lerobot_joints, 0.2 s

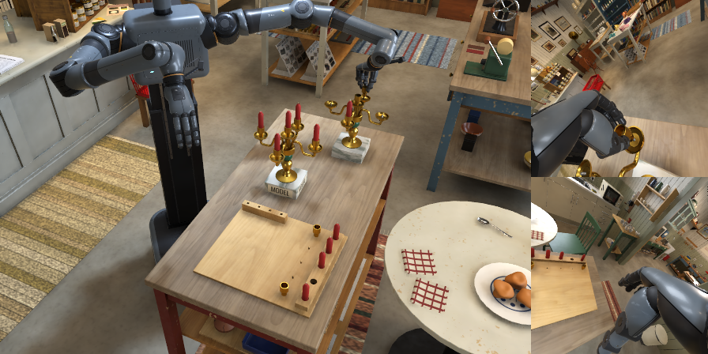R joints 79 45 -47 90 -123 91 -127, 607 -25 424, 0 0 -100, 100 0 0, 96, tips 17 -13 122, 29 106 123, 6 107 125, -18 107 121. L joints 45 100 -81 42 -80 101 -50, 255 755 261, 0 -2 -100, 100 3 0, 18, tips 16 -29 124, 25 -63 125, 6 -64 125, -14 -42 56. Torso joints 796. Base. Camera 1791 -163 1205, -74 23 -63, 30 95 0
{"right_j1.pos": 79.0, "right_j2.pos": 44.6, "right_j3.pos": -47.3, "right_j4.pos": 89.6, "right_j5.pos": -123.1, "right_j6.pos": 91.3, "right_j7.pos": -127.1, "right_grip.pos": 100, "right_thumb_x.pos": 16.9, "right_thumb_y.pos": -12.7, "right_thumb_z.pos": 121.9, "right_index_x.pos": 29.1, "right_index_y.pos": 106.0, "right_index_z.pos": 123.5, "right_middle_x.pos": 5.6, "right_middle_y.pos": 107.0, "right_middle_z.pos": 124.6, "right_ring_x.pos": -18.0, "right_ring_y.pos": 106.8, "right_ring_z.pos": 121.1, "left_j1.pos": 44.8, "left_j2.pos": 100.1, "left_j3.pos": -81.2, "left_j4.pos": 41.7, "left_j5.pos": -80.1, "left_j6.pos": 101.0, "left_j7.pos": -49.9, "left_grip.pos": 19, "left_thumb_x.pos": 16.5, "left_thumb_y.pos": -29.0, "left_thumb_z.pos": 123.5, "left_index_x.pos": 25.0, "left_index_y.pos": -63.1, "left_index_z.pos": 124.9, "left_middle_x.pos": 5.6, "left_middle_y.pos": -63.8, "left_middle_z.pos": 124.5, "left_ring_x.pos": -13.5, "left_ring_y.pos": -42.5, "left_ring_z.pos": 56.5, "t1.pos": 796.1, "forward.pos": 0.0, "left.pos": 0.0, "turn_left.pos": 0.0}

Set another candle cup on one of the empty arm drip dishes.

{"right_j1.pos": 78.9, "right_j2.pos": 44.6, "right_j3.pos": -47.3, "right_j4.pos": 89.6, "right_j5.pos": -123.1, "right_j6.pos": 91.3, "right_j7.pos": -127.1, "right_grip.pos": 100, "right_thumb_x.pos": 16.8, "right_thumb_y.pos": -12.7, "right_thumb_z.pos": 121.9, "right_index_x.pos": 29.1, "right_index_y.pos": 105.9, "right_index_z.pos": 123.5, "right_middle_x.pos": 5.6, "right_middle_y.pos": 107.0, "right_middle_z.pos": 124.6, "right_ring_x.pos": -18.0, "right_ring_y.pos": 106.8, "right_ring_z.pos": 121.1, "left_j1.pos": 44.0, "left_j2.pos": 99.5, "left_j3.pos": -81.4, "left_j4.pos": 41.3, "left_j5.pos": -79.6, "left_j6.pos": 100.2, "left_j7.pos": -49.7, "left_grip.pos": 3, "left_thumb_x.pos": 18.3, "left_thumb_y.pos": -47.8, "left_thumb_z.pos": 117.8, "left_index_x.pos": 24.0, "left_index_y.pos": -53.1, "left_index_z.pos": 121.9, "left_middle_x.pos": 5.6, "left_middle_y.pos": -55.8, "left_middle_z.pos": 121.6, "left_ring_x.pos": -13.4, "left_ring_y.pos": -42.5, "left_ring_z.pos": 56.4, "t1.pos": 796.1, "forward.pos": -0.3, "left.pos": 0.0, "turn_left.pos": 0.0}
